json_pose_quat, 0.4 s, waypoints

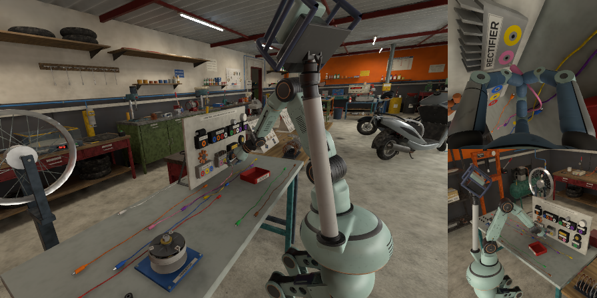R 532 -47 883, 70 24 -67, -70 5 -71, 1, tips 0 -7 130, 9 3 133, -8 3 133. Base. Camera -240 876 1333, 63 -72 -28, -76 -65 -5
{"arm": {"position": [0.532, -0.047, 0.883], "rotation": [0.357, -0.665, 0.629, -0.188], "gripper": 0.001, "thumb": [0.000, -0.007, 0.130], "index": [0.009, 0.003, 0.133], "middle": [-0.008, 0.003, 0.133]}, "base": [0.000, 0.000, 0.000]}

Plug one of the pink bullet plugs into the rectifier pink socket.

{"arm": {"position": [0.536, -0.046, 0.882], "rotation": [0.354, -0.672, 0.625, -0.182], "gripper": 0.000, "thumb": [0.000, -0.004, 0.128], "index": [0.000, 0.000, 0.127], "middle": [0.001, -0.001, 0.127]}}
